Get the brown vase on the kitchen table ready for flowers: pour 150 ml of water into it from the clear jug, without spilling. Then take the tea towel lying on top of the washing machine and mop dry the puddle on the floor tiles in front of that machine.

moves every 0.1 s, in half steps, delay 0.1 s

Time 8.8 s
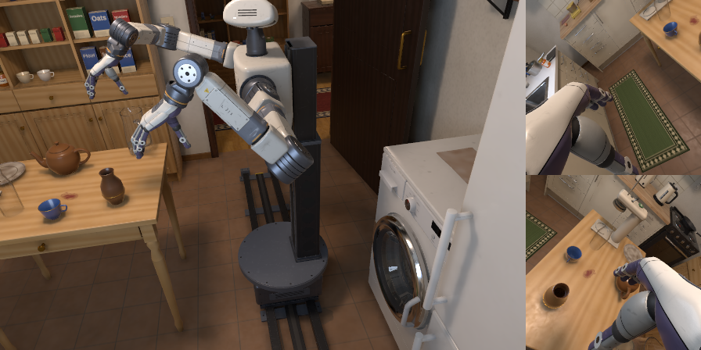C533 R355620577500600500401500487096t515488623i521606624m504606625r487607622l472604602e396595659 L429618468500600500599500513096t515512623i521394624m504394625r487393622l472396602e509629461

hold
B500498500
B500492500
B500484500
B500476500
B500468500
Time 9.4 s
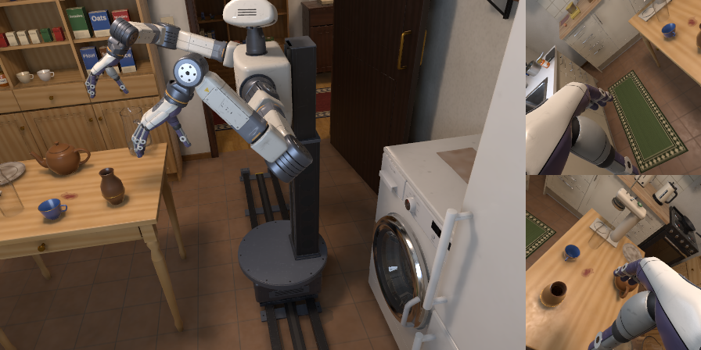C533 R355620581500600500401500487096t515488623i521606624m504606625r487607622l472604602e396595662 L429618472500600500599500513096t515512623i521394624m504394625r487393622l472396602e508629464

B500462500
B500455500
B500449500
B501444500
B501440500
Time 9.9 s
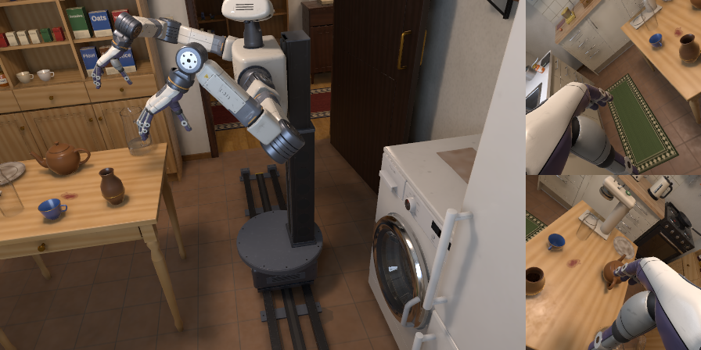C533 R352620605500600500401500487096t515488623i521606624m504606625r487607622l472604602e393595684 L426618496500600500599500513096t515512623i521394624m504394625r487393622l472396602e505629486

B500436500
B500433500
B500431500
B500430500
B500430500
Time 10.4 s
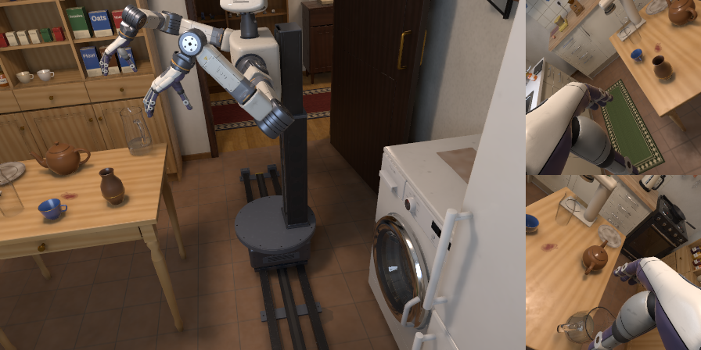C533 R347620641500600500401500487096t515488623i521606624m504606625r487607622l472604602e388595720 L421617533500600500599500513096t515512623i521394624m504394625r487393622l472396602e500629522

B500430500
B501431500
B501433500
B500437500
B500441500
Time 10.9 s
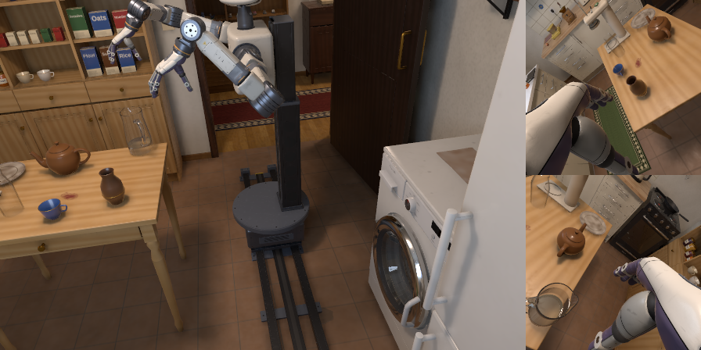C533 R341620682500600500401500487096t515488623i521606624m504606625r487607622l472604602e382595764 L415617574500600500599500513096t515512623i521394624m504394625r487393622l472396602e494629566

B500446500
B500452500
B500458499
B500465499
B500472500
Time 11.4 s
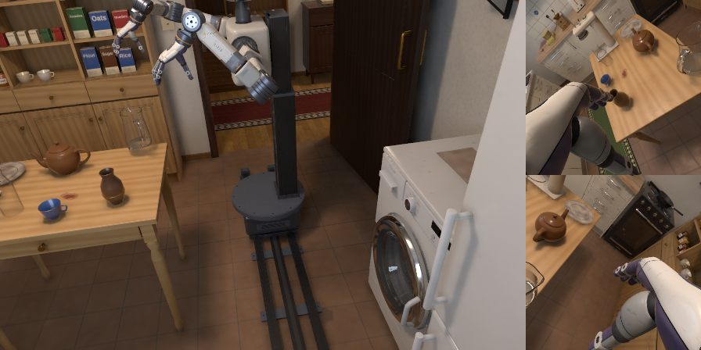C533 R338620706500600500401500487096t515488623i521606624m504606625r487607622l472604602e379595786 L411617597500600500599500513096t515512623i521394624m504394625r487393622l472396602e491629588

B500479501
B500486500
hold
hold
hold
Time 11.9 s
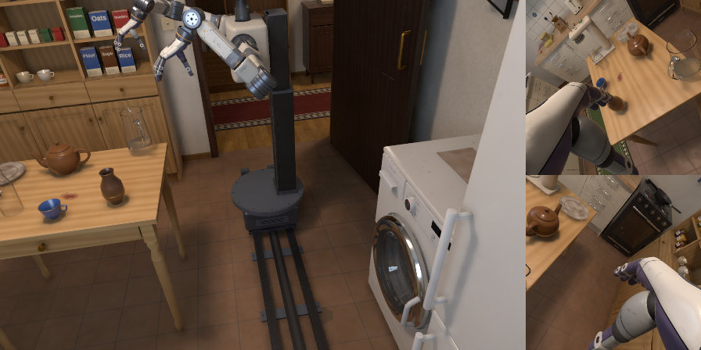C533 R337620714500600500401500487096t515488623i521606624m504606625r487607622l472604602e378595796 L410617605500600500599500513096t515512623i521394624m504394625r487393622l472396602e490629598

hold
hold
hold
R499498502 L499496502
R501488498e500488500 L501488498e500488500
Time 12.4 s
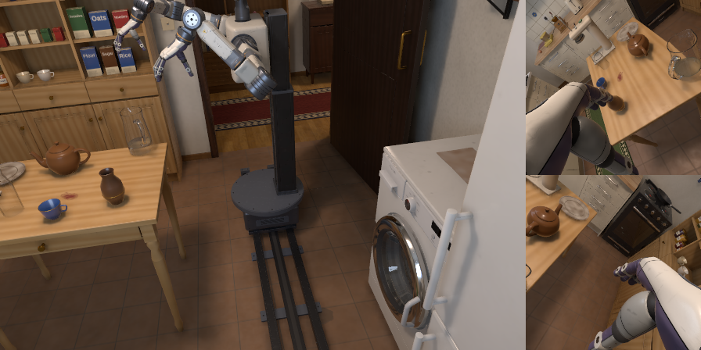C533 R337620714500600500401500487096t515488623i521606624m504606625r487607622l472604602e378595795 L410617605500600500599500513096t515512623i521394624m504394625r487393622l472396602e490628597

R501472498e500472500 L501472498e500472500
R501456498e500458500 L500456500e498458499
R502446501e501450498 L500446503e496450499
R499446502e501448498 L500446500e496450499
R500450500e500452500 L500450500e498452499
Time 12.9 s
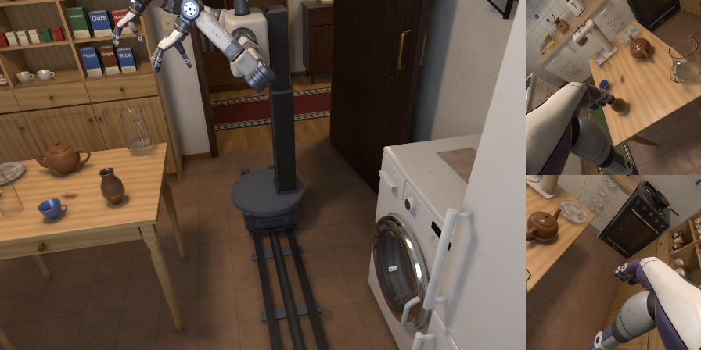C533 R337610713500600500401500487096t515488623i521606624m504606625r487607622l472604602e378588795 L411608605500600500599500513096t515512623i521394624m504394625r487393622l472396602e489621597

R498454499e500454500 L498452499e500452500
R500454500e500454500 L500454500e500452500
R500456500e500454500 L500456500e500456500
R500454500e500454500 L500456500e500456500
R500456500e500456500 L500456500e503456500
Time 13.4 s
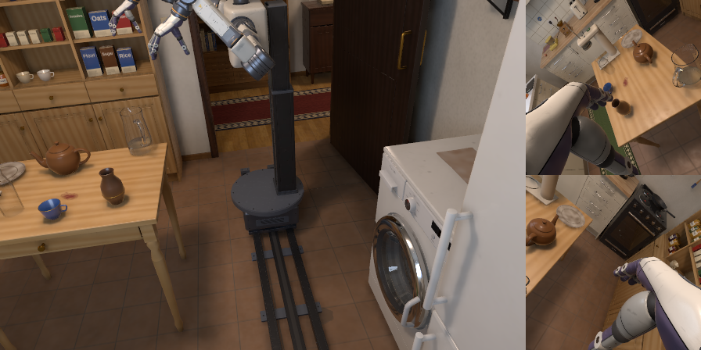C533 R337597713500600500401500487096t515488623i521606624m504606625r487607622l472604602e378573795 L411595605500600500599500513096t515512623i521394624m504394625r487393622l472396602e489607597

R500466500e499462502 L500466500e506460502
R500480500e498474503 L500480500e508474503
hold
hold
hold
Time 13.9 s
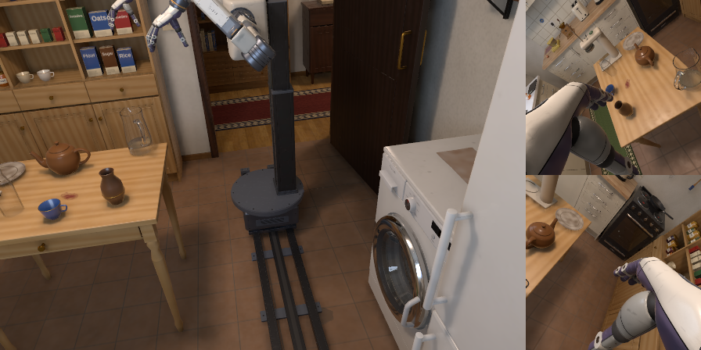C533 R337593713500600500401500487096t515488623i521606624m504606625r487607622l472604602e378568795 L411590605500600500599500513096t515512623i521394624m504394625r487393622l472396602e490601597

hold
hold
Lt501500500i500499500
Lt520488503i501493497m500496500r500499500
Lt550458495i502483492m500486497r499491497l499498499
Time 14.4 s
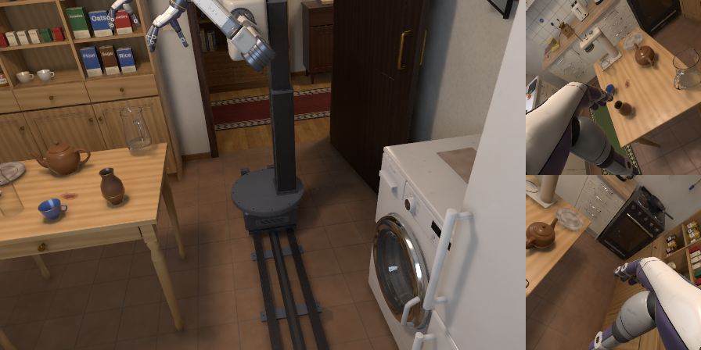C533 R337593713500600500401500487096t515488623i521606624m504606625r487607622l472604602e378568795 L411590605500600500599500513096t520510624i521394624m504393625r487393622l472396602e490601597

Lt558429477i504468479m500466488r498484494l495492495
Lt534412458i505470478m500466485r496471483l491486489
Lt494422456m500472482l490485486
Lt478452471m500485487r498485489l493491490
Lt482481490l497495494
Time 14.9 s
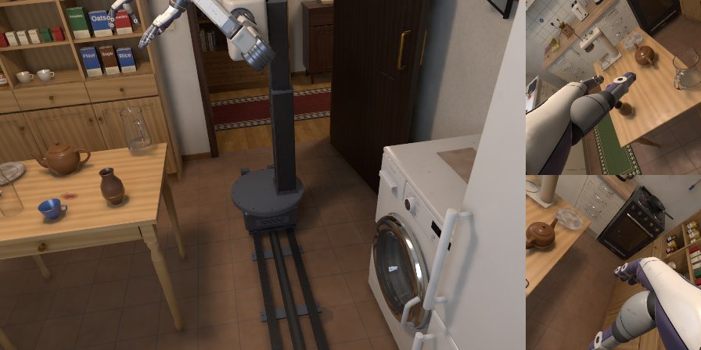C533 R337593713500600500401500487096t515488623i521606624m504606625r487607622l472604602e378568795 L411590605500600500599500513036t571408580i526361602m504352608r484363606l462382591e490601597

Lt493496498i499508506m501502501r499499499l499498497
Lt501501501i498531513m501523514r500512507l499500500
Lt504504503i497549507m501546515r502535512l503518509
Lt505505504i498546496m500553504r503551505l506538508
Lt504504502i499525491m500541494r503543496l506543501
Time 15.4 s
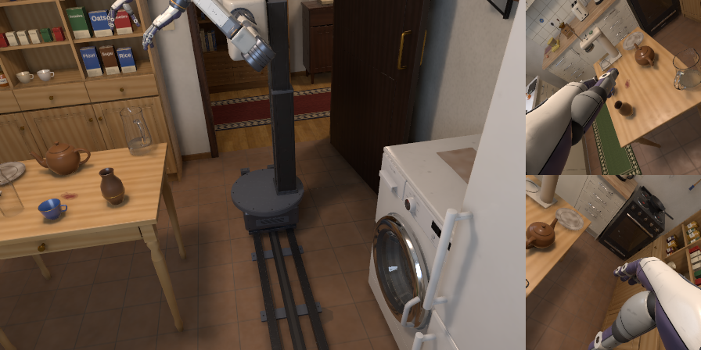C533 R337593713500600500401500487096t515488623i521606624m504606625r487607622l472604602e378568795 L411590605500600500599500513000t562402578i524409612m505393619r485396615l464401600e490601597

Lm500522493r502526491l504530492
Lt501502501i500504497m500509497
Ll500505496
Lr500501499
L497502500
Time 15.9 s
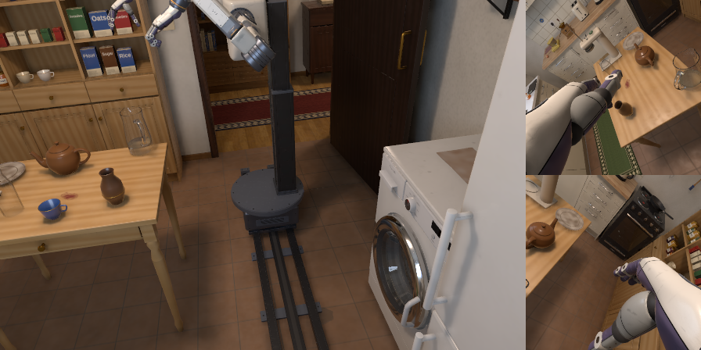C533 R337593713500600500401500487096t515488623i521606624m504606625r487607622l472604602e378568795 L411590605500600500599500513000t564404580i523419605m505415611r487421606l468431591e490601597

L489506505503502502500
L479514509505504503500
L469520512509506504500
L460528518513508507500
L453534525516510509500
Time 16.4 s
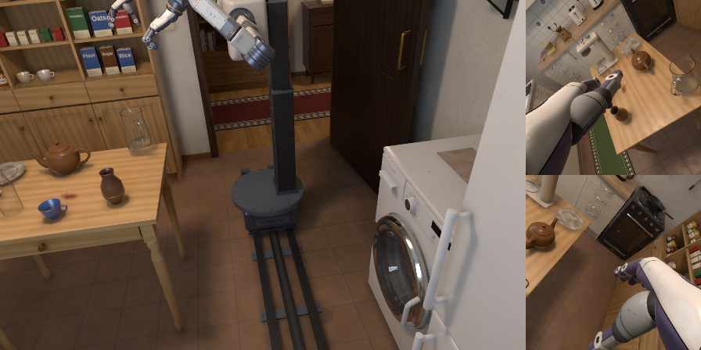C533 R337593713500600500401500487096t515488623i521606624m504606625r487607622l472604602e378568795 L406593607498600505600502510000t564405580i523419605m505415611r487422606l468431591e490601597

L446540530519510511500e502512501
L440546536523510512500e497514500
L438550539527510514500e494516501
L435556542531508515500
L436560545536504516500
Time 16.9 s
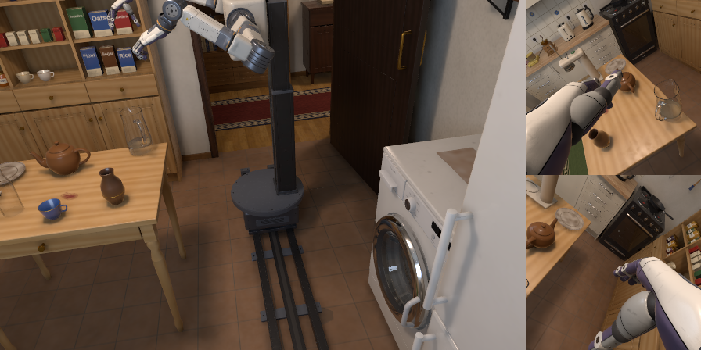C533 R337593713500600500401500487096t515488623i521606624m504606625r487607622l472604602e378568795 L391604616490597524599510502000t564405580i523419605m505415611r487422606l468431591e489603597

L437564546540500516500e503516502
L439566545542496517500e503520502
L444568541544492517500e500520503
L448570534546486515500e502524504
L454574526544480514500
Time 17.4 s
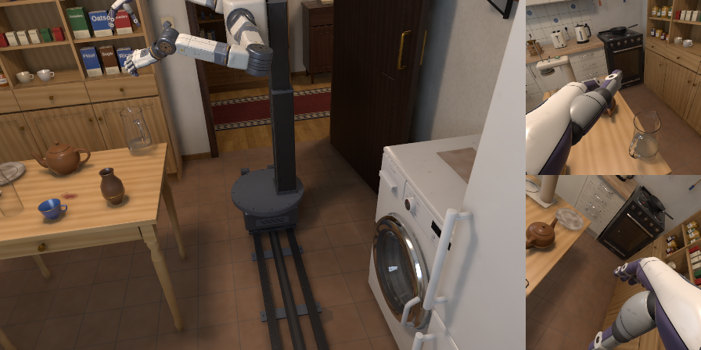C533 R337593713500600500401500487096t515488623i521606624m504606625r487607622l472604602e378568795 L374622629475578558597522512000t564405580i523419605m505415611r487422606l468431591e489608598

L460576521542476513500
L469580512542472510500
L475584504540468506500
L483588496537466504500
L491588489530464502500
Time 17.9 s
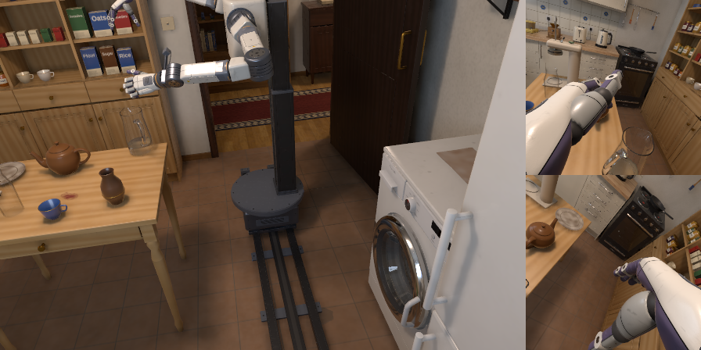C533 R337593713500600500401500487096t515488623i521606624m504606625r487607622l472604602e378568795 L366639632456555571590521539000t564405580i523419605m505415611r487422606l468431591e490611599

L499590484527462500500
L507588483522464496500
L514584483518466496500e499508502
L520578482515468493500e499506502
L523574482512470494500e500510503
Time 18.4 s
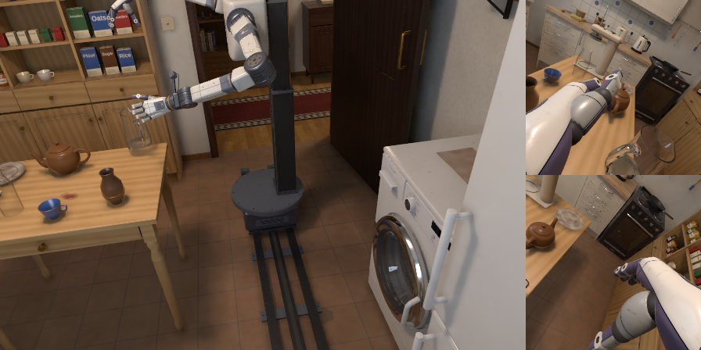C533 R337593713500600500401500487096t515488623i521606624m504606625r487607622l472604602e378568795 L366660628435541565573509568000t564405580i523419605m505415611r487422606l468431591e491616600

R500500500 L524564483509474494500
L522552486506478495500
L520540490503484495500
L515528493502488494500
L510518497e495492497
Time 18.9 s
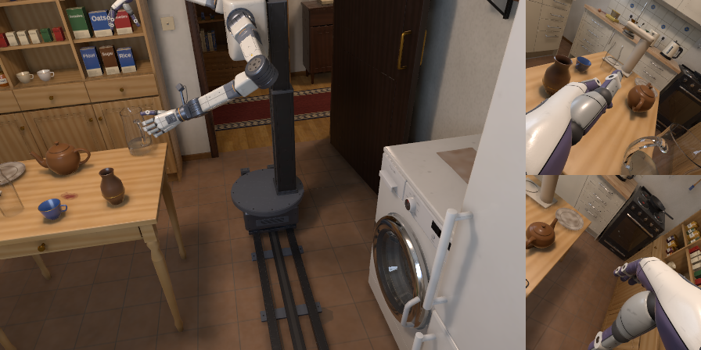C533 R337593713500600500401500487096t515488623i521606624m504606625r487607622l472604602e378568795 L371674624426540554559501581000t564405580i523419605m505415611r487422606l468431591e492619601

L503506500e495492497
Le498498499
hold
hold
L493506503504494505500
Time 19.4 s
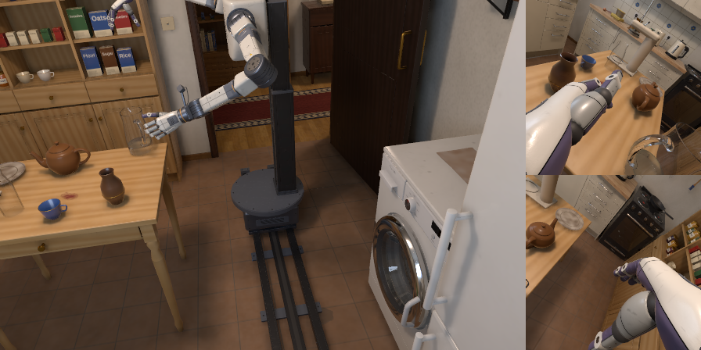C533 R337593713500600500401500487096t515488623i521606624m504606625r487607622l472604602e378568795 L372675624425541552557500582000t564405580i523419605m505415611r487422606l468431591e491618600

L487514505505486511500
L479522509508480516500
L471526513510474520500
L468530517511472523500
L467532518513472524500
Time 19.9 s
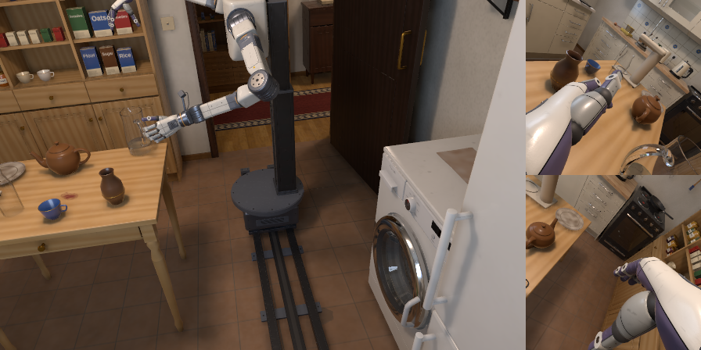C533 R337593713500600500401500487096t515488623i521606624m504606625r487607622l472604602e378568795 L366679625414528542544501590000t564405580i523419605m505415611r487422606l468431591e492635607

L466532517513472524500
L466532517513470524500
L466530517513470524500
L464532519512470521500
L459528523510474520500
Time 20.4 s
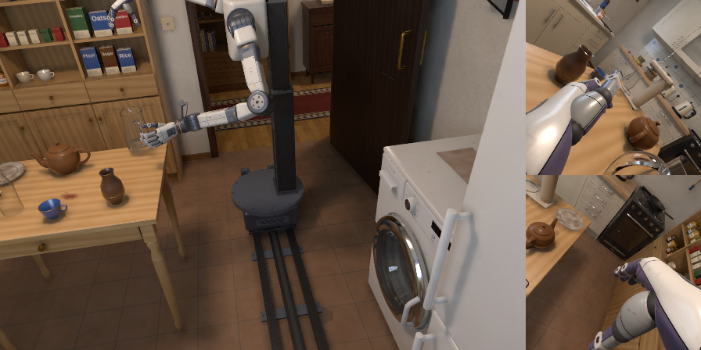C533 R337593713500600500401500487096t515488623i521606624m504606625r487607622l472604602e378568795 L357686629402506521521498598000t564405580i523419605m505415611r487422606l468431591e488663629

L453524528510478517500
L451514531506486512500
L451504534504492505500
L458498531
L465498532
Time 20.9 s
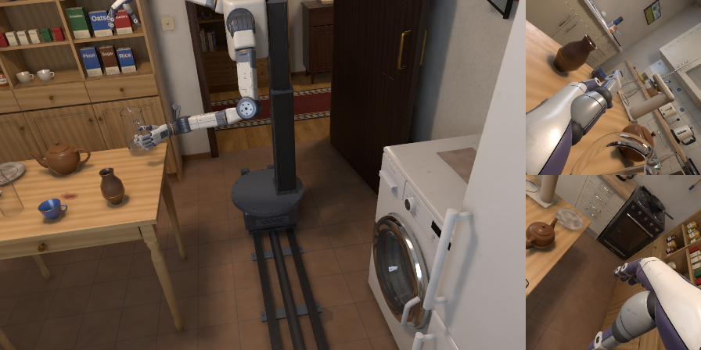C533 R337593713500600500401500487096t515488623i521606624m504606625r487607622l472604602e378568795 L344689636400494507507493599000t564405580i523419605m505415611r487422606l468431591e472675648

L473498530
L482498532
L488498531
L492498529
L496498517
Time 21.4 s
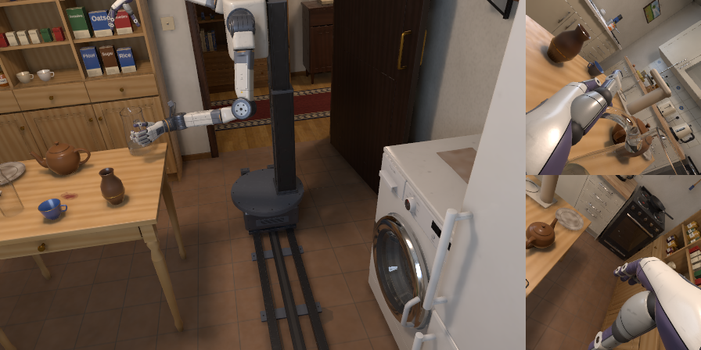C533 R337593713500600500401500487096t515488623i521606624m504606625r487607622l472604602e378568795 L340689643400495507507493599000t564405580i523419605m505415611r487422606l468431591e468677652

L500498507
hold
L500500500
hold
hold
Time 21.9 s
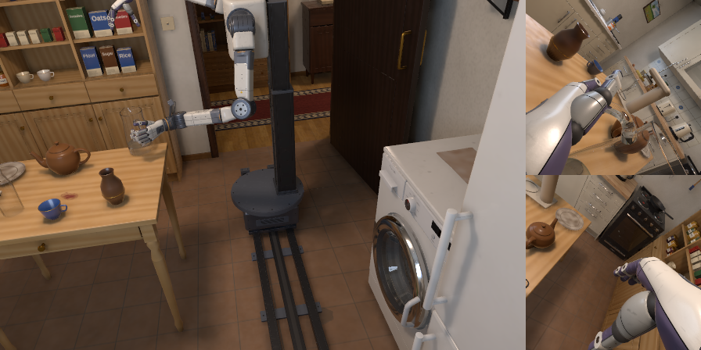C533 R337593713500600500401500487096t515488623i521606624m504606625r487607622l472604602e378568795 L340689645400495507507493599000t564405580i523419605m505415611r487422606l468431591e467677654

Li499513493m500515492r500514492l502511493
L500500500499502502500
Li499512492m500514492r501513492l502510493
Li500510491m500511490r501510490l500501500
Li500509491m500510490r501509490l500498502
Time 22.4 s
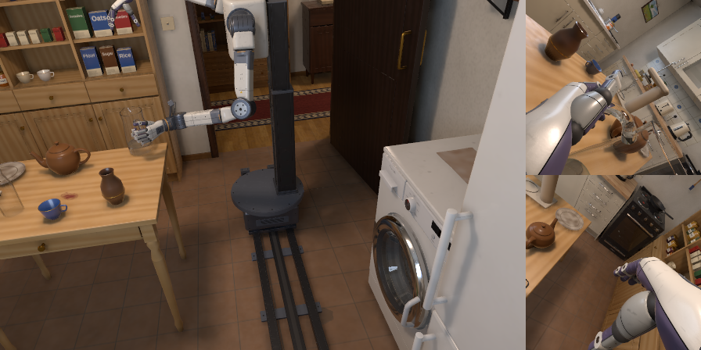C533 R337593713500600500401500487096t515488623i521606624m504606625r487607622l472604602e378568795 L339689645401494508508494599000t564405580i522435595m505434601r488439595l470443584e467677653

L502500501i500508490m500509489r500508489
Li500507490m500507489r500506489
Li500506490m500506489r500506489
Li500505492m500507488r500506489
Li500499503m500507488r500506488
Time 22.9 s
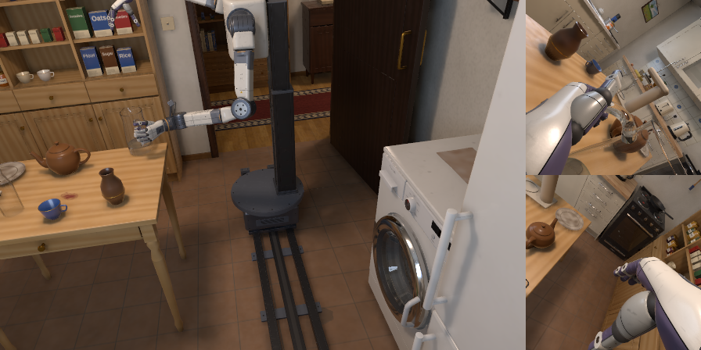C533 R337593713500600500401500487096t515488623i521606624m504606625r487607622l472604602e378568795 L339689645401494508508494599000t564405580i522446581m505445584r488449578l470440586e467677653

Li500497505m500506488r500502497
Li500500499m501500500l500502498
Lt499499500i500501499m500499500r500499500
L499492502t497498499i500501498m500500499r500500499l500503498e498498496
L499480502t495497499i500501498m500500498l500503498e502498494
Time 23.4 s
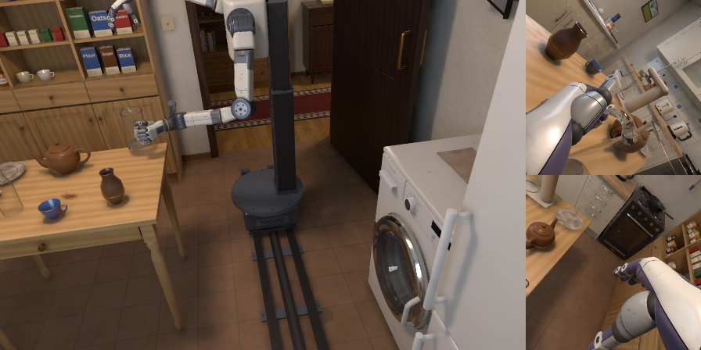C533 R337593713500600500401500487096t515488623i521606624m504606625r487607622l472604602e378568795 L340689645401494508509494599000t564404580i522446582m505450575r488452572l470442584e467677653

L500466503i500501497m500500498r500500498l500503497e503498495
L502462501501498498500t496498499i500501497m500500498l500503497e504500498
L501456498t497499499i500501497m500500497r500500498
L502454501t497499499i500501497m500500497r500500498
L502454501t497499499i500501496m500500497r500500498l500501499
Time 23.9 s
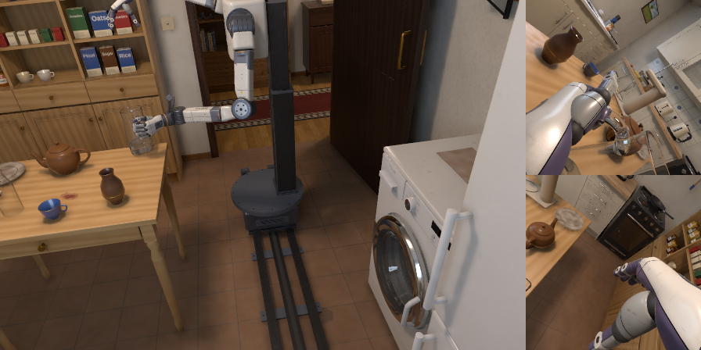C533 R336593713500600500401500487096t515488623i521606624m504606625r487607622l472604602e378568795 L339682645400495507508494600000t557401578i522450581m505450571r488451570l470446581e468677652

L502460501503500500500m500500497r500500498
L501472498t498499500i500501497m500499497r500500498
L502482501i500501497m500498496r500500498l500501499
Li500501497m501498495r500500498
L502492501i500501497r500500498
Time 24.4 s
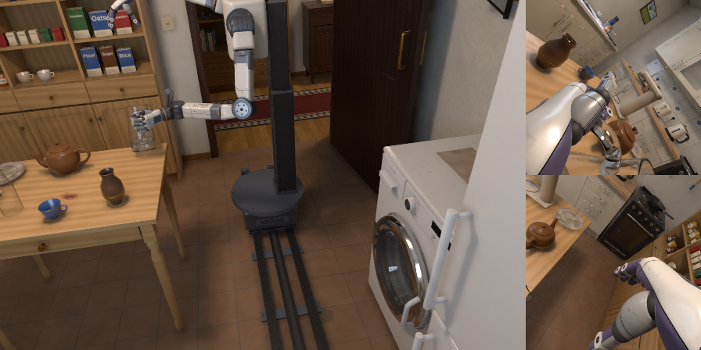C533 R336593713500600500401500487096t515488623i521606624m504606625r487607622l472604602e378568795 L339676645400495507508494600000t554400578i522451576m504455569r488451567l470446580e468677651

Li500501497m501498495r500500498l500501499
Li500501497r500500498
Lm501498495r500500498
Li500501497r500500498l501501499
Lm501497495r500500498
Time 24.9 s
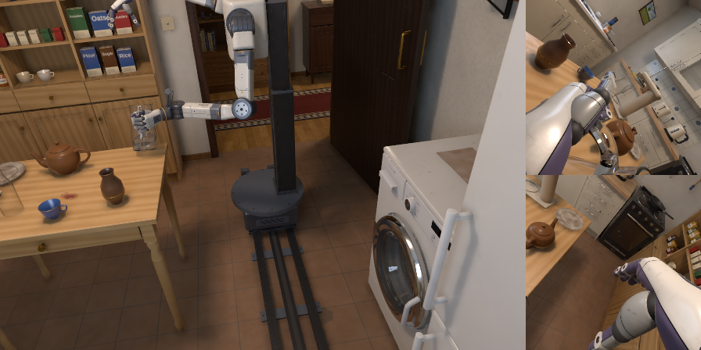C533 R336593713500600500401500487096t515488623i521606624m504606625r487607622l472604602e378568795 L339675645400494507508494600000t554400578i522452573m504457566r488452564l470446579e468677651

L502492501i500500497m501497495r500500498l500501499
L501476498i500500497
L504456491m501497495r500500498l500501499
L510440473504496498500i501500497
L516438450505492496500r500500498l500501499
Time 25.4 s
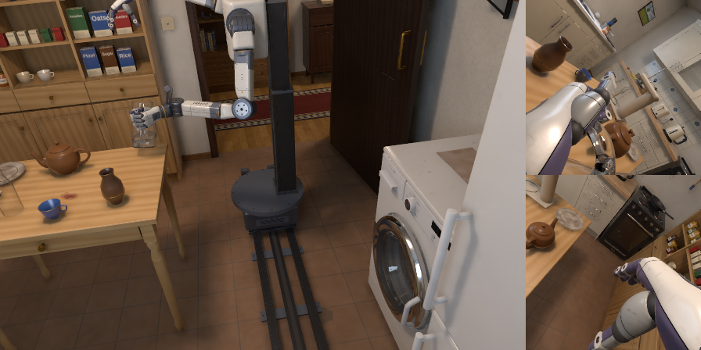C533 R336593713500600500401500487096t515488623i521606624m504606625r487607622l472604602e378568795 L340670644400494507508494600000t554400578i522453570m504459563r488453562l470446578e468676650

L525452424505488493500i500500497m501497495l500501499
L531470404505484493500r500500498
L537484394504482491500i500500497l500501499e523478455
L538484392506480492500m502496495r500500498e523476455
L540484393506480492500i500500497m502496495l500501499e520474458
